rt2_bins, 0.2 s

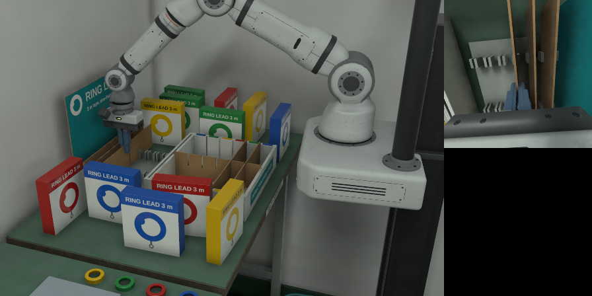R 697 9 73, 0 0 -100, 99 -12 0, 2. Base. Camera 98 1380 772, 19 -88 -43, -98 -22 1

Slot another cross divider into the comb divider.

0 127 128 152 128 128 128 255 128 128 128
